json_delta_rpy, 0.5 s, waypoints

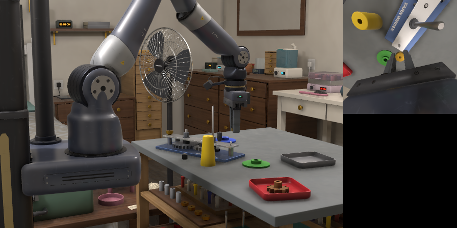R 518 112 101, 1 0 -100, 17 98 0, 23. Base. Camera -139 -1289 389, 30 94 -16, 95 -30 -1

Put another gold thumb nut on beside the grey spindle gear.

{"arm": {"position": {"x": -10.6, "y": 2.9, "z": -12.9}, "rotation": {"roll": 0.1, "pitch": 0.5, "yaw": 11.0}, "grip": 0.00}}
